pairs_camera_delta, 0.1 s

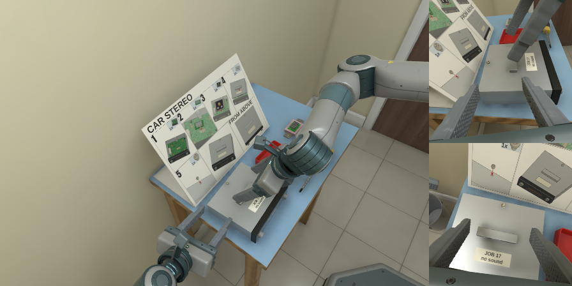R 92 113 815, -39 35 85, 52 -67 52, 98. L -1 196 767, 44 -32 84, 88 32 -35, 70. Base. Camera 815, -7 -64 -77

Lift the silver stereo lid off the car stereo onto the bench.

R: position x=-5 y=+7 z=+7 rotation rx=+0.3 ry=+3.3 rz=+3.1 | L: position x=+0 y=-1 z=+0 rotation rx=-0.1 ry=-0.1 rz=+0.1 | base forward=+0 left=+0 turn_left=+0.0
